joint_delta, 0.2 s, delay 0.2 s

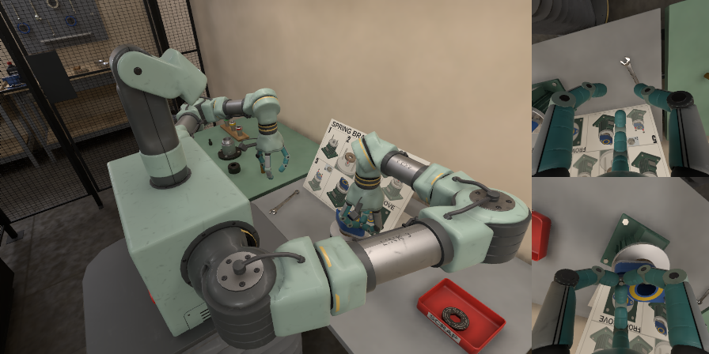R joints 91 20 -94 105 -123 104 144, 455 -38 160, 0 1 -100, 3 100 1, 8, tips 0 -11 131, 11 7 132, -10 7 132. L joints 77 64 -69 128 -133 126 126, 380 304 199, 0 -1 -100, -30 95 -1, 44, tips 0 30 147, 26 -15 146, -26 -15 146. Torso joints 449. Base. Camera -18 -445 758, 36 74 -57, 86 -50 -10

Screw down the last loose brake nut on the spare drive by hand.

R519500508502514514493502t500499500i501500500m499500500 L426491481435464415483501t500500500i500500500m500500500 B500500500
